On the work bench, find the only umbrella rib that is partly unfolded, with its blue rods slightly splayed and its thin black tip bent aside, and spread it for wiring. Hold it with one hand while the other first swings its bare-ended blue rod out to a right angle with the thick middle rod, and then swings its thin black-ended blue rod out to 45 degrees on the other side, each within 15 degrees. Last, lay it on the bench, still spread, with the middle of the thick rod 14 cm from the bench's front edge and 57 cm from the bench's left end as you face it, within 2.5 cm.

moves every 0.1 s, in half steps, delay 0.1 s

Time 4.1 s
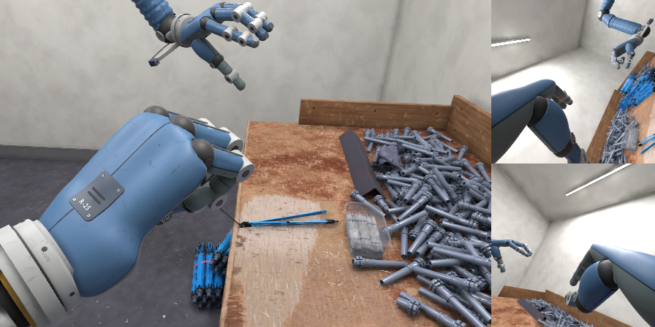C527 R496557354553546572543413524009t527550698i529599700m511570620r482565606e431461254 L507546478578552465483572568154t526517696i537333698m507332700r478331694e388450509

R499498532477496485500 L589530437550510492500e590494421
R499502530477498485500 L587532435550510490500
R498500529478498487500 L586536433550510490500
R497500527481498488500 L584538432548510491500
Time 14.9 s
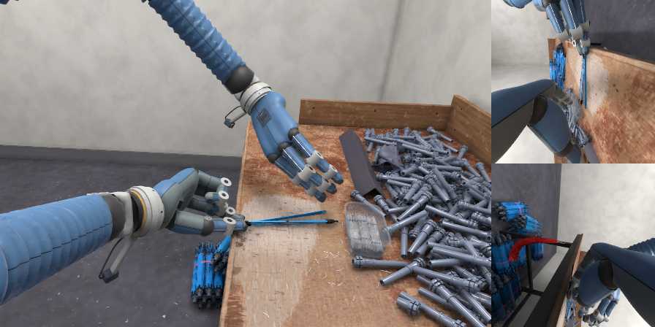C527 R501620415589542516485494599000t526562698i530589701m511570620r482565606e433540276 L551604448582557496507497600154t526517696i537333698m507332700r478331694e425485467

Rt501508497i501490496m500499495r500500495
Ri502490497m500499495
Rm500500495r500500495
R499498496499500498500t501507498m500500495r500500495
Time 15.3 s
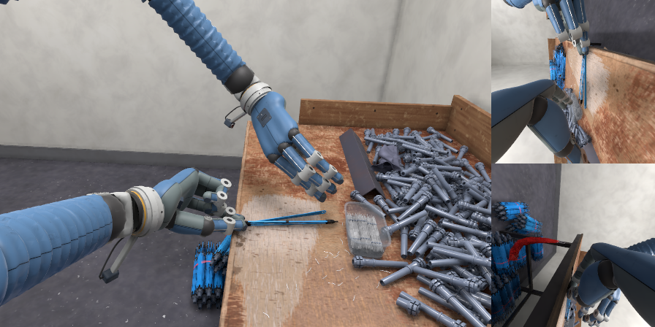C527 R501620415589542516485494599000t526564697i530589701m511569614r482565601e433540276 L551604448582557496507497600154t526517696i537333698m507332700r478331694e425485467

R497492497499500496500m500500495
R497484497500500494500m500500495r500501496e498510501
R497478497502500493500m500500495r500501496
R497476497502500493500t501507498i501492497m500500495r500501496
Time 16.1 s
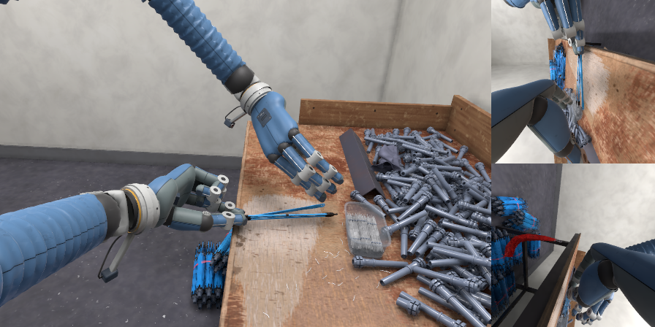C527 R501615415592537516485494599000t526563698i530588700m511571604r482567592e433540275 L551604448582557496507497600154t526517696i537333698m507332700r478331694e425485467

Rt501504499r500500502
hold
hold
R497498499501500497500 L494506500500502500500
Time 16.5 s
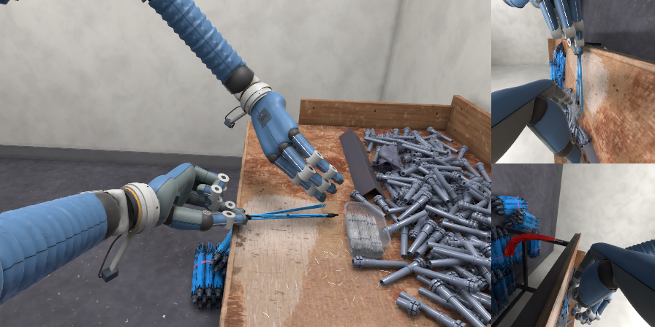C527 R501615415592536516485494599000t526562698i530588701m511571607r482567595e433540275 L551604448582557496507497600154t526517696i537333698m507332700r478331694e425485467

L489518500
R497498499500500496500 L486530503
R497496499500500496500m500500501r500499501 L490530502500502500500
L492526501
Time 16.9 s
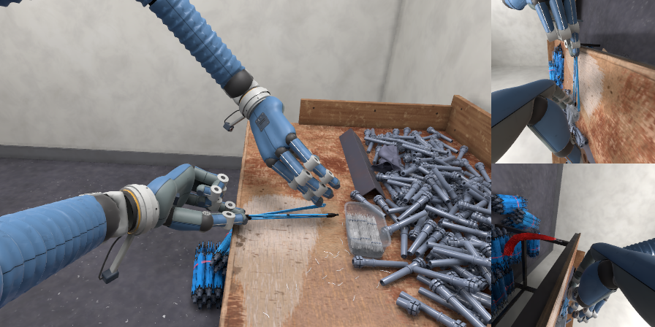C527 R501615415592535516485494599000t526562698i530588701m511571607r482567595e433541275 L549608448582558495508497600154t526517696i537333698m507332700r478331694e425487467

L496520500
L491516510500502500500
L488506526502504499500
L481498546502506499500
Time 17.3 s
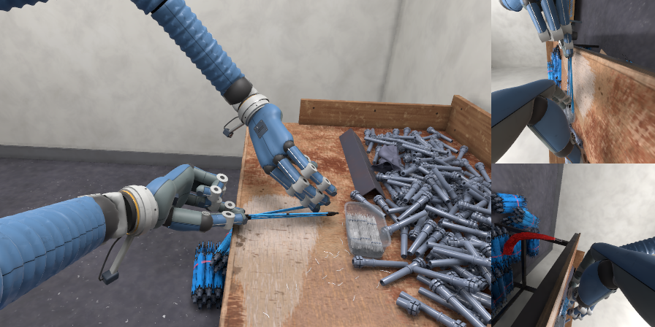C527 R501615415593534516485494599000t526562698i530588701m511571607r482566596e433541275 L549613449581558494510497599154t526517696i537333698m507332700r478331694e426491468

L473496559500508500500
L463496567500510500500
L454498571500512500500e489536538
L446498567500512500500
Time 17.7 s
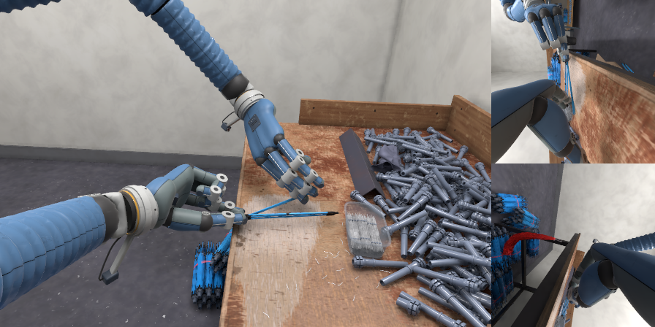C527 R501615415593534516485494599000t526562698i530588701m511571607r482566596e433541275 L544613459581558489515497599154t526517696i537333698m507332700r478331694e425493472

L440498561500512500500
L432498553500510500500
L428498546502510499500
L423498533500512500500
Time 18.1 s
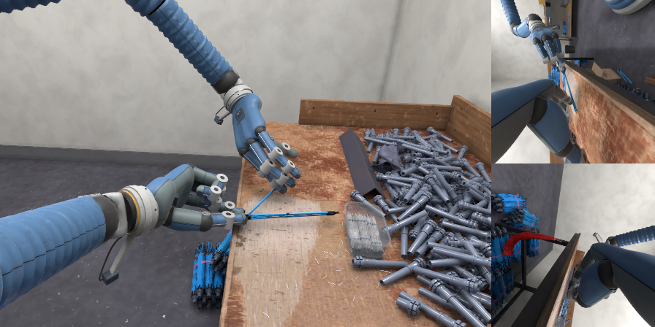C527 R501615415593534516485494599000t526562698i530588701m511571607r482566596e433541275 L533613470580557483523498597154t526517696i537333698m507332700r478331694e421494479

L424496524500512500500
L432496513500512500500
L443496507501508502500e489504517
L460496500501506502500
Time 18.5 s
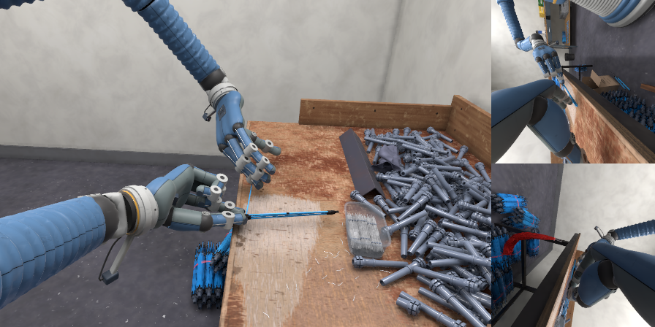C527 R501615415593534516485494599000t526562698i530588701m511571607r482566596e433541275 L520613474579556477529497596154t526517696i537333698m507332700r478331694e416491485

L470496499501504502500
hold
L493494498
L512484498
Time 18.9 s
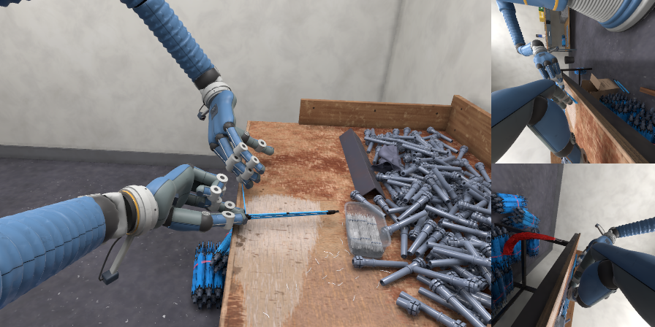C527 R501615415593534516485494599000t526562698i530588701m511571607r482566596e433541275 L516613474579557476531497595154t526517696i537333698m507332700r478331694e413489487

L528472494501496502500
L544466481500492500500
L553468465500488500500
L561476447500486500500
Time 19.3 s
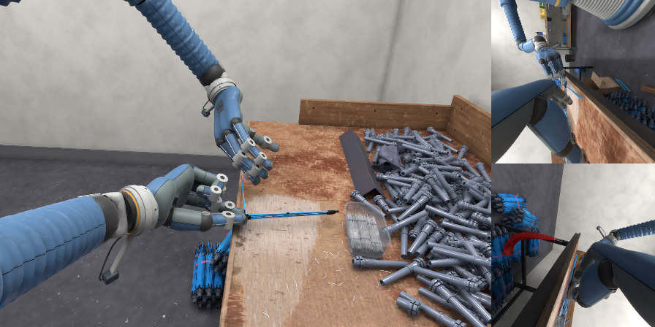C527 R501615415593534516485494599000t526562698i530588701m511571607r482566596e433541275 L521610473579557478529497596154t526517696i537333698m507332700r478331694e415488485

L567480434502486499500
L572484424502484499500e533508456
R499496498 L573484421501484497500
L569484423499484498500
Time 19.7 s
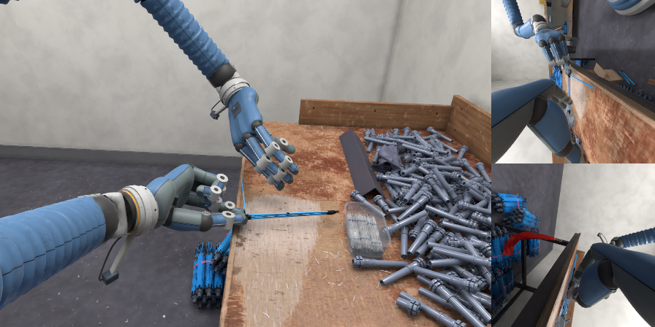C527 R501615415593534516485494599000t526562698i530588701m511571607r482566596e433541275 L534607462580558485520497598154t526517696i537333698m507332700r478331694e419486478

L566484426499484498500
L559486431499486498500
L550488441499488498500
L537488456499492498500
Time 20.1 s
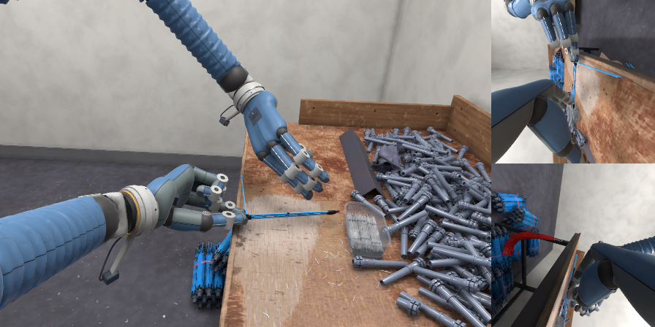C527 R501615415593534516485494599000t526562698i530588701m511571607r482566596e433541275 L546605450581558493511497599154t526517696i537333698m507332700r478331694e423485470

L527490469499494498500
L513492482
hold
hold
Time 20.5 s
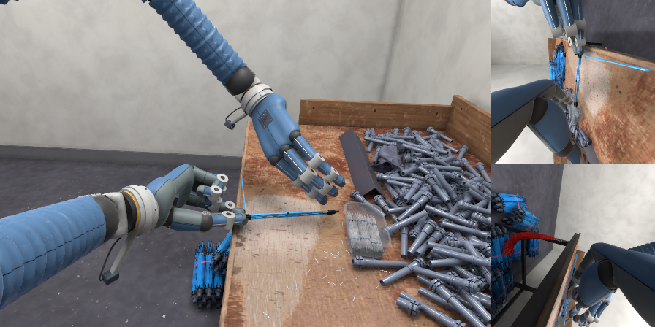C527 R501615415593534516485494599000t526562698i530588701m511571607r482566596e433541275 L551605446582558496507497600154t526517696i537333698m507332700r478331694e426485465

R497496499
hold
hold
L499506496
L499514496500498500500
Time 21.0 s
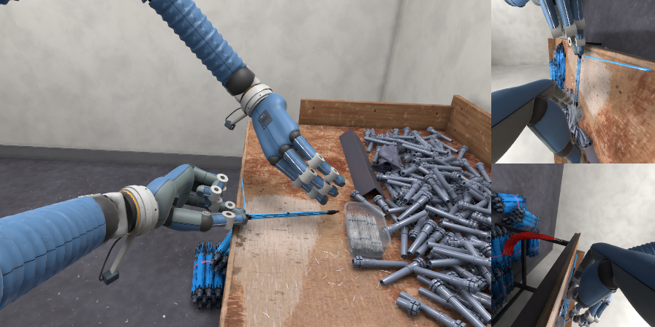C527 R501615415593534516485494599000t526562698i530588701m511571607r482566596e433541275 L551605446582557496507497600154t526517696i537333698m507332700r478331694e425485465

L499522498
L499520496
L500510487502502499500
L498500471502506499500
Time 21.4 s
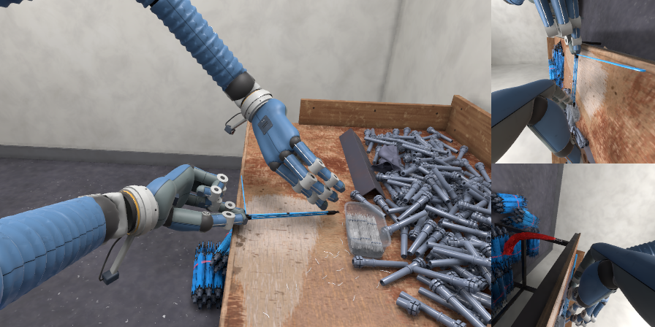C527 R501615415593534516485494599000t526562698i530588701m511571607r482566596e433541275 L551609445582557496507497600154t526517696i537333698m507332700r478331694e427488465

L497496452502510499500
L495496440500514500500e517524477
L490498429500518500500
L485496425500520500500
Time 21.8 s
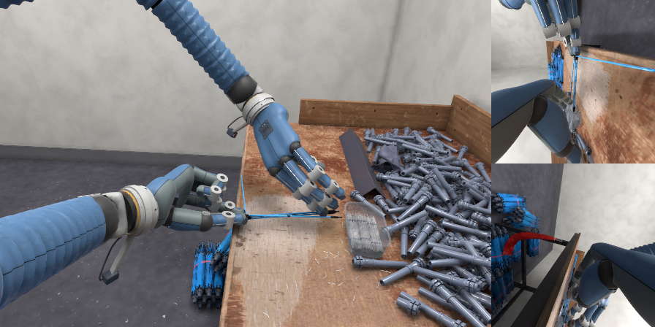C527 R501615415593534516485494599000t526562698i530588701m511571607r482566596e433541275 L551609438582557492512497599154t526517696i537333698m507332700r478331694e428489462

L477496423500520500500
L473496427500520500500
L472496438500518500500
L474496452500516500500
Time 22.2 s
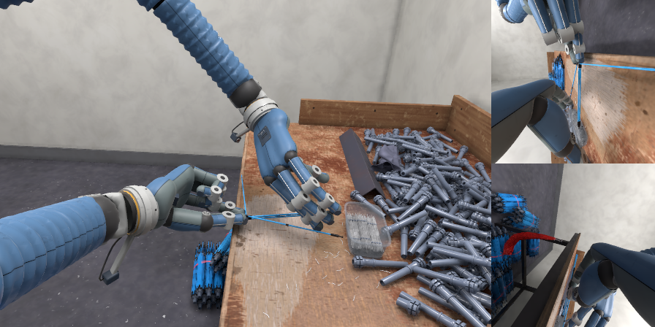C527 R501615415593534516485494599000t526562698i530588701m511571607r482566596e433541275 L548609423580557481525496597154t526517696i537333698m507332700r478331694e430488457

L478496465498512501500
L483496477498508501500
L491498486
L496496495
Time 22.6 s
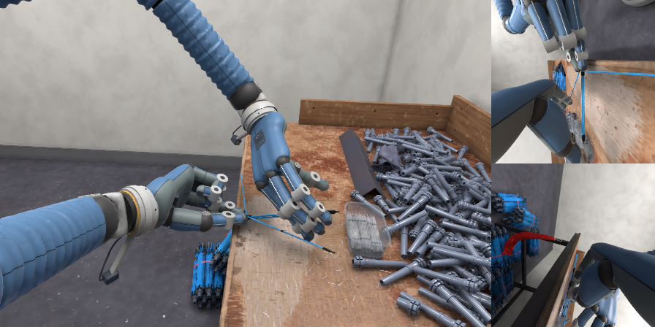C527 R501615415593534516485494599000t526562698i530588701m511571607r482566596e433541275 L545609418578557476531497595154t526517696i537333698m507332700r478331694e431488455

L502482506500498500500
L506466517500496500500
L509454529500492500500
L508450538500492500500e492492514
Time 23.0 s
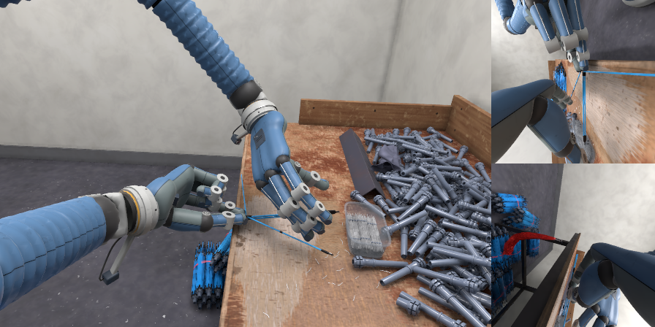C527 R501615415593534516485494599000t526562698i530588701m511571607r482566596e433541275 L545608418579557477531497595154t526517696i537333698m507332700r478331694e430486455

L505452547500490500500
L504454552500492500500
L500462547500492500500
L502470533
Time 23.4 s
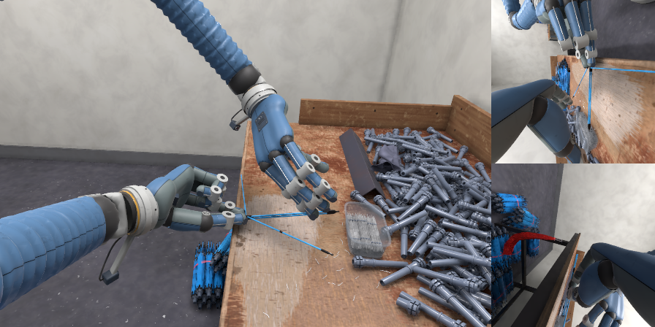C527 R501615415593534516485494599000t526562698i530588701m511571607r482566596e433541275 L546600426580557481525497597154t526517696i537333698m507332700r478331694e427481459

L500482517
L500488506502498499500
hold
hold
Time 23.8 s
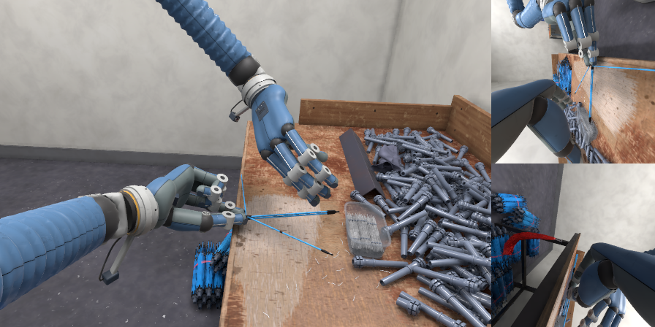C527 R501615415593534516485494599000t526562698i530588701m511571607r482566596e433541275 L547596431580558482524497597154t526517696i537333698m507332700r478331694e426480460

hold
L489494521
L482490548
L471484581500502500500
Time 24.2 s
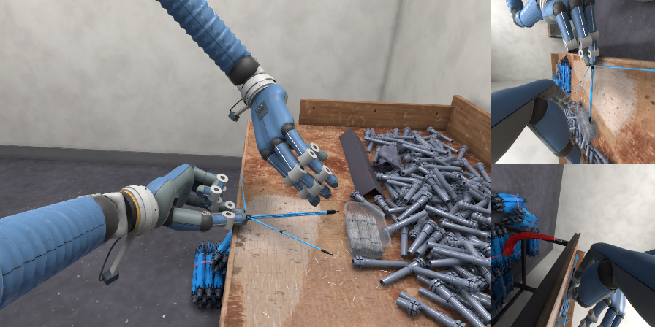C527 R501615415593534516485494599000t526562698i530588701m511571607r482566596e433541275 L547596431580557483523497597154t526517696i537333698m507332700r478331694e425479460

R496496501 L464482599
R495496510 L461480613e482522556
R494496524501498502500 L461480619500502500500
R491496540e498508539 L460478622
